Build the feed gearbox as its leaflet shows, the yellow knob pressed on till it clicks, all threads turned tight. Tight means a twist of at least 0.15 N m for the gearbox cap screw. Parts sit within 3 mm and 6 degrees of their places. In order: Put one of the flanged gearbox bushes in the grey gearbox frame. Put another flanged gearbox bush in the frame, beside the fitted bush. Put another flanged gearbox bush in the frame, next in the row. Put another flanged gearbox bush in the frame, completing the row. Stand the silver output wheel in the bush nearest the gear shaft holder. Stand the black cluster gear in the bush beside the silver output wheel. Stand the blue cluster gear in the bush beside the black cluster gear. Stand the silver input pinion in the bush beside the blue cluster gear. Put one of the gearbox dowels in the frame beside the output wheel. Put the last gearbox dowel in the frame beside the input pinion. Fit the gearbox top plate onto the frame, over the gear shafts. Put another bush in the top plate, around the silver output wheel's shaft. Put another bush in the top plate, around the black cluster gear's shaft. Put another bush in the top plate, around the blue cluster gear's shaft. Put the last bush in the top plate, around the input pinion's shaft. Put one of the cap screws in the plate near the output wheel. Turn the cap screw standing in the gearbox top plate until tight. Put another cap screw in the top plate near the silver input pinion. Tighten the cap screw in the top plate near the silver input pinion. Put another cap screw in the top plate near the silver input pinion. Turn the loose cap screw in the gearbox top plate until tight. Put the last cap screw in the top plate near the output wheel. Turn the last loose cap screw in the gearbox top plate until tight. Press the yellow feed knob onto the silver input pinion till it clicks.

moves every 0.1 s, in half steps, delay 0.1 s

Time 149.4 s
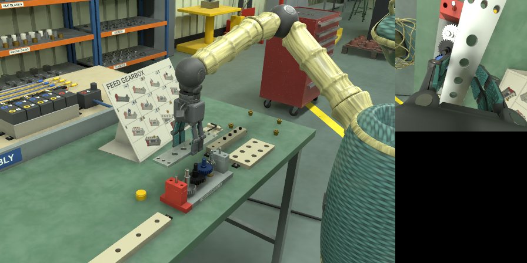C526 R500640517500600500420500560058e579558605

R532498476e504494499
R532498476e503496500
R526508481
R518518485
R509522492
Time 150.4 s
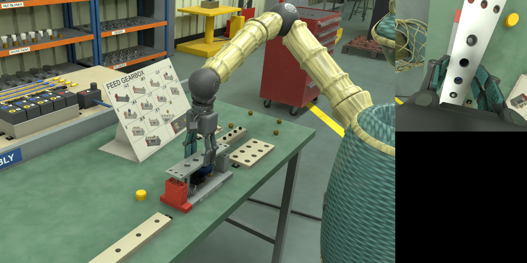C526 R508646511500600500420500560058e578557604

R502500499
R502504499
R502506499
R500506500
R500506500
R500506500
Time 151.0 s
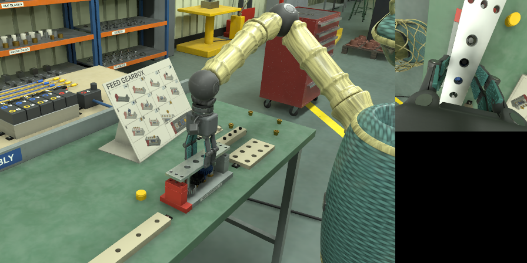C526 R508647511500600500420500559058e578558604

R500508500
R500508500
R500506500e496508501
R500506500
R499506498
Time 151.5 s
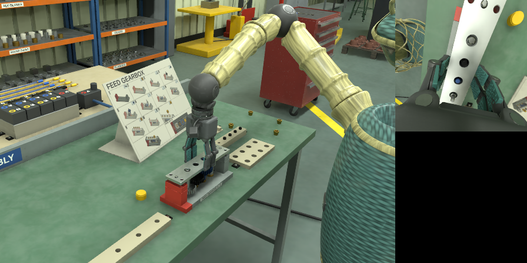C526 R508650511500600500420500559058e577559604

R499506498
R502504499
R500502500
R500500500
R500502500
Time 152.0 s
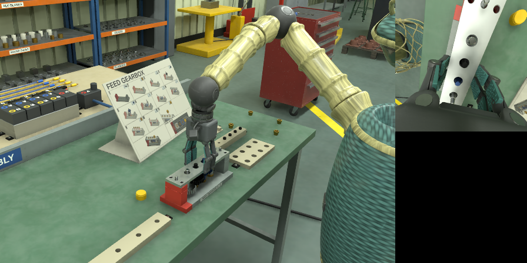C526 R508652511500600499419500559058e576560604

hold
hold
R500498500
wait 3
R499500498500500500512
R500502500
hold
R502502499
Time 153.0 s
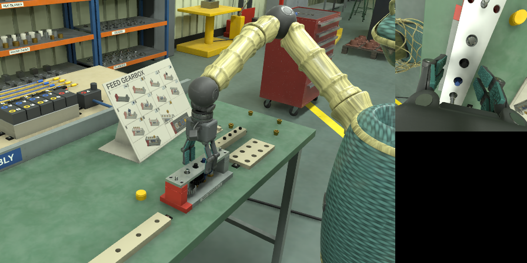C526 R508652511500600499419500559070e576560604

hold
hold
hold
R500482500
R503464503
R508444519e533488514
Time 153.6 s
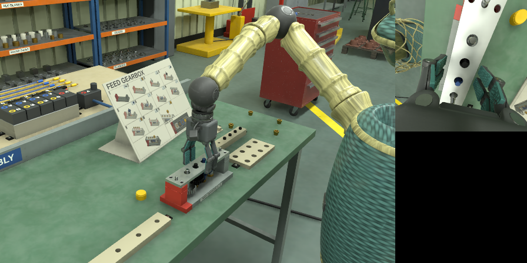C526 R508651511500600499420500559070e577559604

R513434541500500500472e550492529
R521446569e566502544
R528468586e574516558
R531486596e577528564
R532496601e577534561
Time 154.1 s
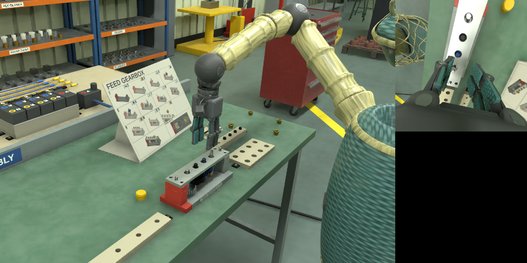C526 R512637525499600499420500559042e591559614

R532500601e577538558
R534500600e578540552
R532500601e578544550
R532502601e577546545
R531502599e576546541
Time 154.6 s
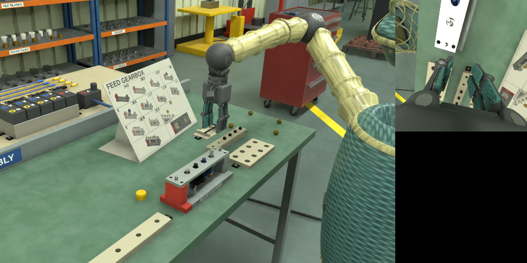C526 R522637555499600499419500559042e617572633

R532500601e575548536
R532500601e572552533
R532500601e568552529
R531500599e567552524
R531500599e565552521
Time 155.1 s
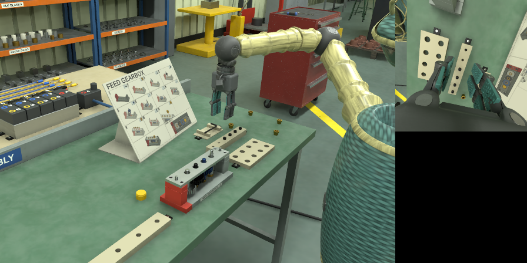C526 R529637580499600499419500559042e634584641

R532500601e559552518
R532500601e557550515
R529502601e551550512
R530506598
R529524593
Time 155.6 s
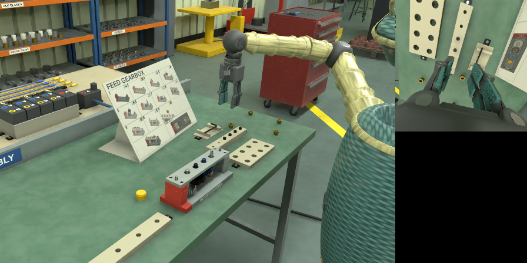C526 R537637608499600499419500559042e650599646

R527548582
R519574560
R511590538
R504586520
R502568509
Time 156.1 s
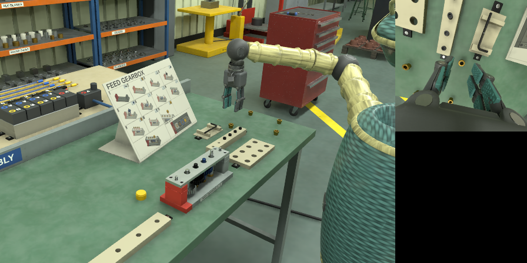C526 R543654628500600499419500559042e661614648

R501542502
R500522497
hold
hold
hold
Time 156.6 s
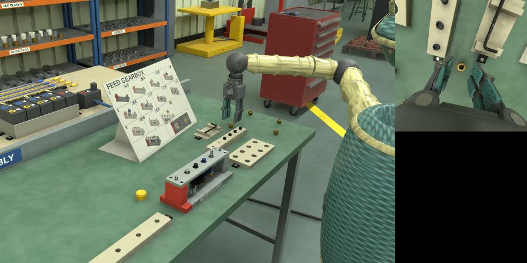C526 R544663628500600499419500559042e662616648

hold
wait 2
R498510501
R500520503
R500526503
R500524500
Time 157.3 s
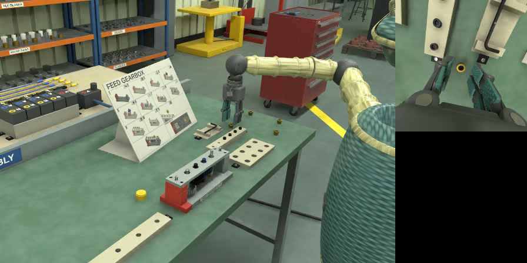C526 R543666629500600500419500559042e662616648

R500518500
R500510500
hold
R500500497
R500498497500500500460
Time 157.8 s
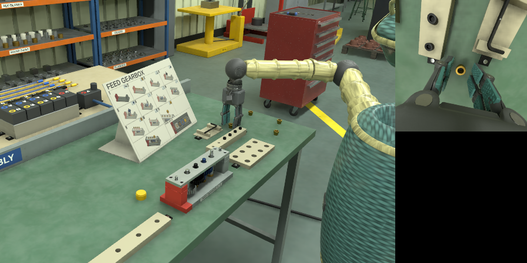C526 R543670629500600500419500559042e662617648

R499498498500500500460
R499500498500500500460
hold
hold
hold
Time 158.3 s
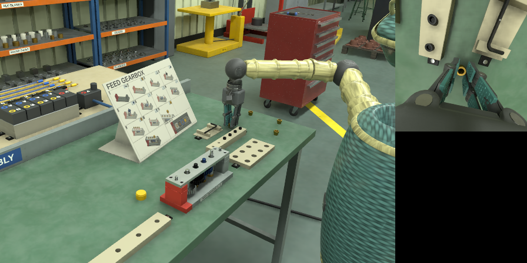C526 R543669629500600499419500559018e662617648

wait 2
R500480500
R499456498
R498426494
R497406487e486476499
R491396476
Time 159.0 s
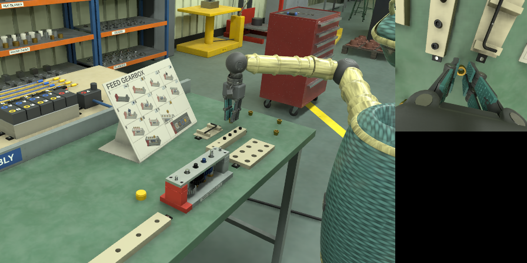C526 R543661629499600499419500559018e662615648

R486402462
R478418440
R472440419
R466468403
R464490397
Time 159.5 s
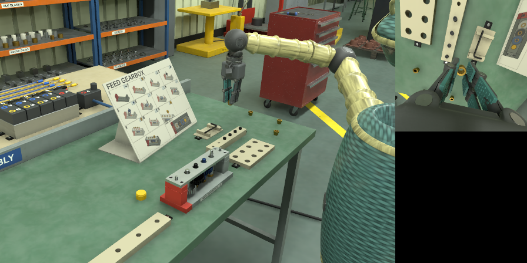C526 R539637616500600500419500559018e653601646

R462500396e440450488
R464502395e437452484
R464502395e434448480
R461500394e430446475
R461500394e426448471
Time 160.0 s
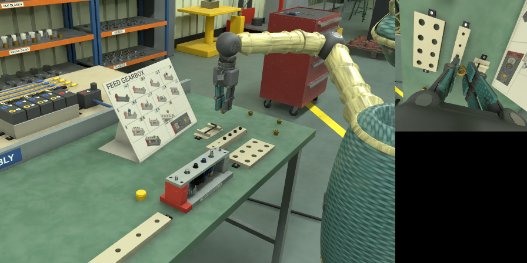C526 R528636585500600500419500559018e632582640

R464502395e423450468
R464502395e422450463
R461502394e420452460
R461502394e419456456
R462500396e419456450
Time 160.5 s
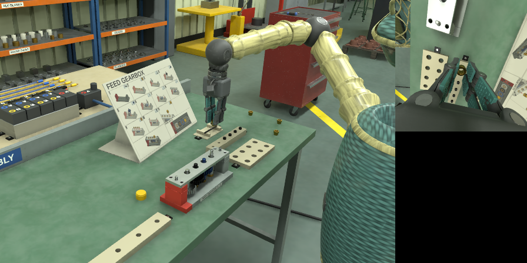C526 R520636559500600500419500559018e615571631

R462500396e418460446
R461500394e418464443
R461502394e419466437
R462502396e422470435
R462500396e422474432
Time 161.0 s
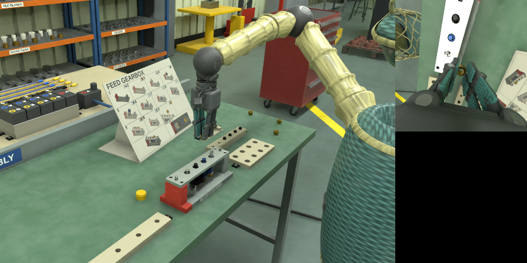C526 R509636527500600500420500559018e588558611

R462502396e423478429
R463504400e427482428
R466510409e434488433
R475518435e452498452
R485526463e470504473
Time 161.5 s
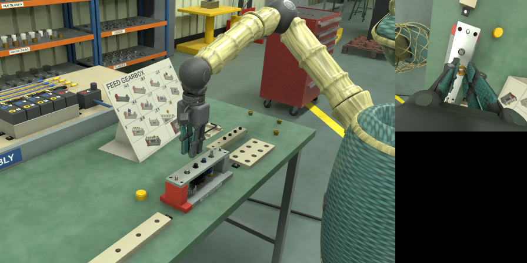C526 R500638501500600500420500559018e571553593

R494524487e482508491
R499518496e492506499
Re497504503
R500502500
hold
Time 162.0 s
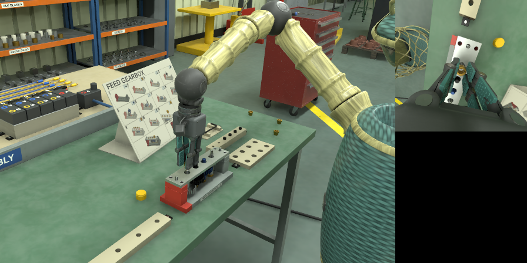C526 R499642498500600499420500559018e568554592

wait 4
R500502500
R500504500
R500506500
R500508500
R500510500
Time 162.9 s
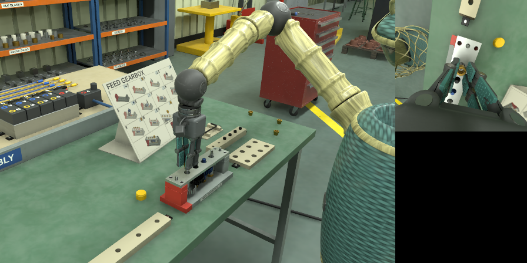C526 R499643498500600499420500559018e568555592

R499510498
R499508498
R500508500
R500510500
R500510500
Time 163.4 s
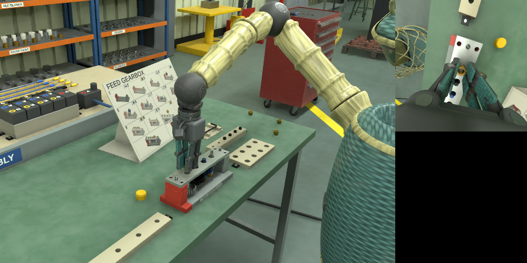C526 R499646498500600499420500559018e567555592

R500510500
R500508500
R500508500
hold
R500504500
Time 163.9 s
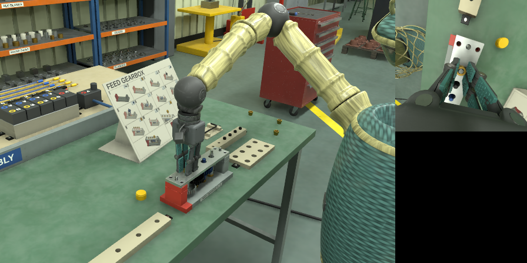C526 R499649498500600499420500559018e566556592

Re498506501
R502504499
hold
hold
R500502500503500500511
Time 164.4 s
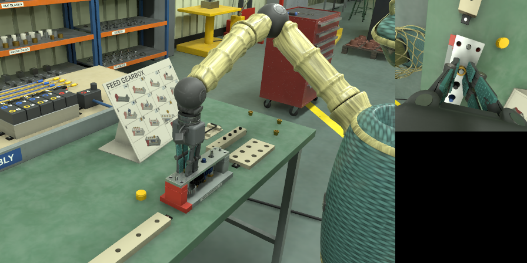C526 R499649498500600499420500559018e566557592

hold
R499500498500500500500
hold
hold
hold
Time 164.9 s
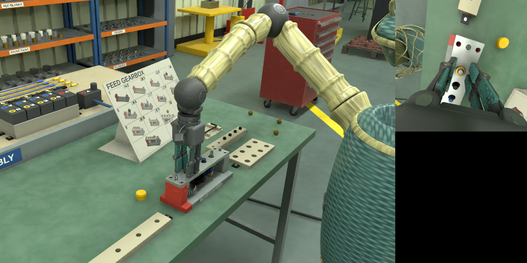C526 R499649498500600500420500559029e566556591

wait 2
R503484503
R509470511500500500513
R528466534e538494533
R547474557e559500555
R560486575e575506568
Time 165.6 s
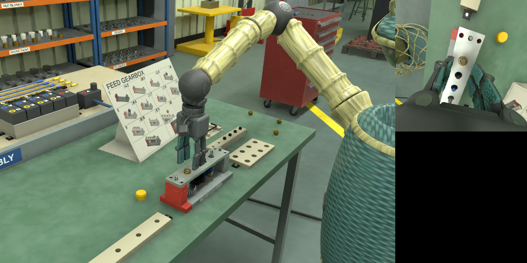C526 R503643503500600500420500559042e571555595

R566494583e583512574
R568496584e587518573
R568498584e590524571
R566500585e593528568
R568500587e595534567
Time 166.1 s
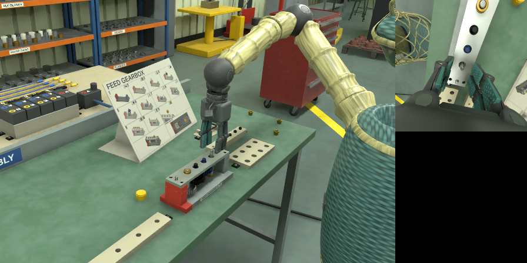C526 R520642526499600499420500559042e593559615

R568500584e598540564
R569500586e601546559
R568498584e603554555
R568498584e605560551
R566500585e605566545
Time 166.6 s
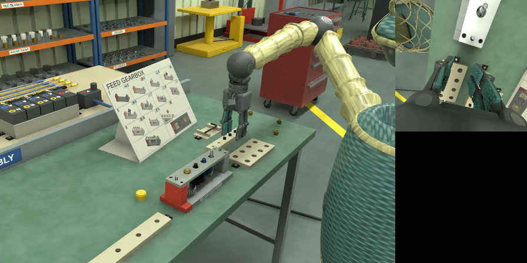C526 R538642550499600499419500559042e621571633

R566500585e604576541
R568500587e603586536
R569498586e602592529
R568498584e597598523
R568500584
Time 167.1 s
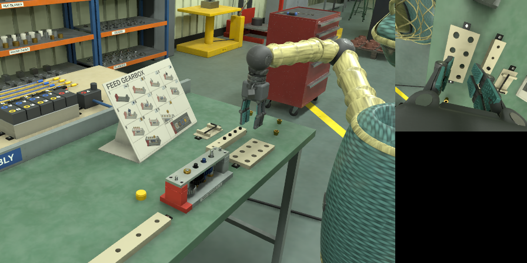C526 R559642576499600499419500559042e656600646

R568500587
R568500587
R566498585
R564498580
R545500557
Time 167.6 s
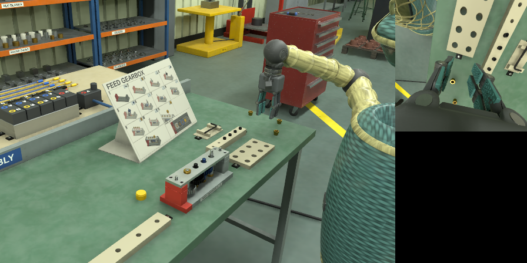C526 R575642597499600499419500559042e674625647

R524504532
R514502520e515514496
R513502515
R516502516
R514504520e518508493
